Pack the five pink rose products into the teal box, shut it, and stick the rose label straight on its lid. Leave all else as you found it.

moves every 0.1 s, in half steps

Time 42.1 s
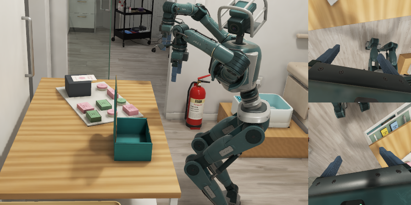C524 R530644772499600500475500403110e576603830 L539653675501600499525500597110e597617632

hold
hold
B500502501
B501505502
B501508504
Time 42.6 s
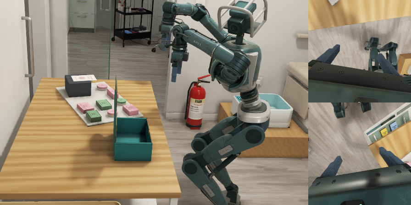C524 R529644770499600500475500403110e575603829 L539653674501600499525500597110e597617631

B502510505
B502512506
B502514506
B502516507
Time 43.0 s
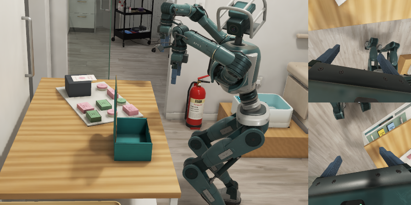C524 R527644763499600500477500403110e572603823 L539653667501600499523500597110e597617625

B503519509
B503521510
B503523511
B504525512
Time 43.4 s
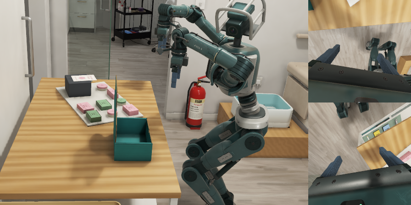C524 R523644751499600500480500402110e567603813 L538653655501600499520500598110e598617616

B504527513
B504528513
B504530514
B505531515
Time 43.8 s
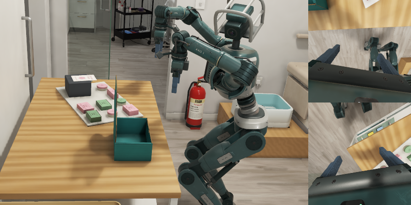C524 R518644735499600500484500401110e560603799 L537653640501600499516500599110e599617603

B505533516
B505535516
B505536517
B505537517
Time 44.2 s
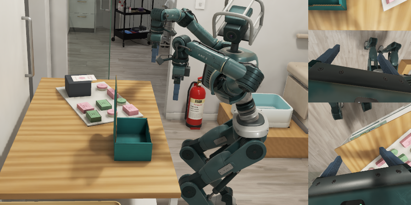C524 R514644715500600500489500401110e552603781 L537653621501600500511500599110e600617588

B505537518
B505538518
B506539519
B506540519
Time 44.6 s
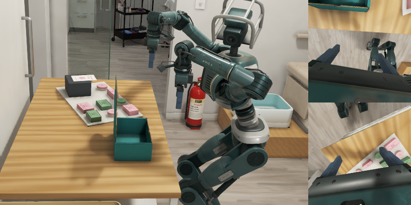C524 R510644692500600500495500400110e544603761 L538653600501600500506500600110e603617571

B506541519
B505541519
B505541519
B506540519
